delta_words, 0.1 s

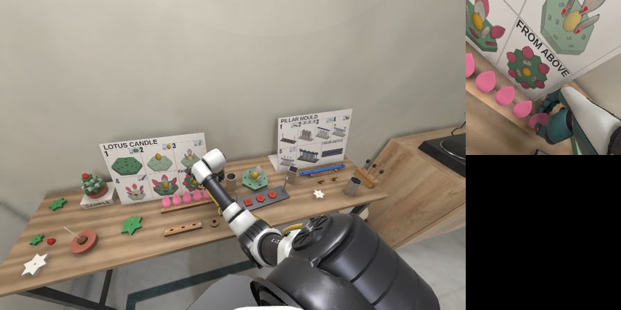R -80 671 500, 15 95 -29, -25 32 92, 18, tips 15 30 124, 24 63 125, 7 64 125, -10 40 66, -21 39 59. Base. Head -42 42. Camera 728, 0 67 74, 100 0 0

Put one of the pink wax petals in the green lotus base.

R left 1 away 1 close 5t500504500i500496500m499496500r500500500l500500500 B500500500 E501500
